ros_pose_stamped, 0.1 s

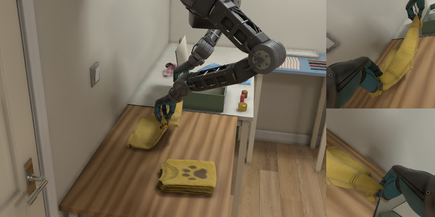R 131 -197 167, 0 0 -100, 100 -1 0, 0, tips 14 40 125, 22 49 125, 5 50 126, -12 47 122. L 145 170 169, 0 0 -100, -82 57 0, 0, tips 10 -47 121, 23 -54 124, 4 -61 126, -12 -53 122. Base. Camera -72 1683 965, 14 -89 -44, -99 -16 2
right_pose: {position: {x: 0.1313, y: -0.1975, z: 0.1673}, orientation: {x: -0.712, y: -0.702, z: 0.000, w: 0.002}}
right_gripper: {position: 0.0000}
right_thumb: {thumb_x: 0.0145, thumb_y: 0.0400, thumb_z: 0.1248}
right_index: {index_x: 0.0221, index_y: 0.0493, index_z: 0.1254}
right_middle: {middle_x: 0.0050, middle_y: 0.0498, middle_z: 0.1262}
right_ring: {ring_x: -0.0121, ring_y: 0.0474, ring_z: 0.1219}
left_pose: {position: {x: 0.1447, y: 0.1701, z: 0.1689}, orientation: {x: 0.466, y: -0.885, z: 0.001, w: 0.003}}
left_gripper: {position: 0.0000}
left_thumb: {thumb_x: 0.0099, thumb_y: -0.0471, thumb_z: 0.1209}
left_index: {index_x: 0.0231, index_y: -0.0539, index_z: 0.1243}
left_middle: {middle_x: 0.0035, middle_y: -0.0614, middle_z: 0.1260}
left_ring: {ring_x: -0.0123, ring_y: -0.0533, ring_z: 0.1221}
base: {forward: 0.0000, left: 0.0000, turn_left: 0.000}

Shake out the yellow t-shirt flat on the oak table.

right_pose: {position: {x: 0.1296, y: -0.1976, z: 0.1662}, orientation: {x: -0.712, y: -0.702, z: 0.000, w: 0.002}}
right_thumb: {thumb_x: 0.0210, thumb_y: 0.0799, thumb_z: 0.1017}
right_index: {index_x: 0.0176, index_y: 0.0253, index_z: 0.1128}
right_middle: {middle_x: 0.0050, middle_y: 0.0358, middle_z: 0.1183}
right_ring: {ring_x: -0.0121, ring_y: 0.0481, ring_z: 0.1218}
left_pose: {position: {x: 0.1429, y: 0.1698, z: 0.1678}, orientation: {x: 0.466, y: -0.885, z: 0.001, w: 0.003}}
left_thumb: {thumb_x: 0.0198, thumb_y: -0.0752, thumb_z: 0.1047}
left_index: {index_x: 0.0200, index_y: -0.0359, index_z: 0.1157}
left_middle: {middle_x: 0.0044, middle_y: -0.0475, middle_z: 0.1199}
left_ring: {ring_x: -0.0122, ring_y: -0.0538, ring_z: 0.1220}
